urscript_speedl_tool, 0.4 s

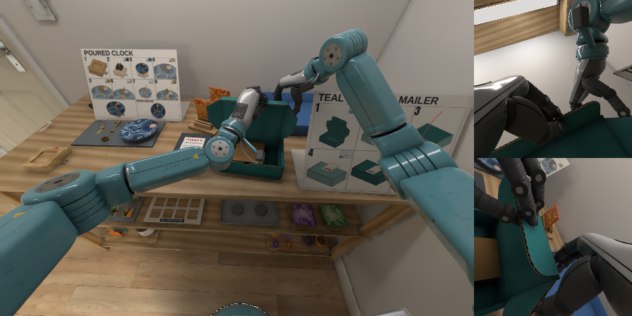R 160 300 504, 4 100 7, -53 -4 85, 54, tips 13 12 124, 21 81 125, 4 81 125. L 76 256 467, 51 34 79, -5 93 -37, 0, tips 16 -38 124, 22 -50 125, 4 -52 125. Base. Camera 485, 0 73 68, 100 0 0

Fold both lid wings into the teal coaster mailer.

speedl(in_tool([0.032, 0.010, -0.004, -0.05, -0.03, 0.00]), a=5) # right
rq_move(104) # right
set_thumb([0.003, -0.001, 0.000]) # right
set_index([0.000, 0.000, 0.000]) # right
set_middle([0.000, 0.000, 0.000]) # right
speedl(in_tool([0.000, 0.000, 0.000, 0.00, 0.00, 0.00]), a=5) # left
rq_move(254) # left
set_thumb([0.000, 0.000, 0.000]) # left
set_index([0.000, 0.000, 0.000]) # left
set_middle([0.000, 0.000, 0.000]) # left
set_base([0.000, 0.000, 0.000])
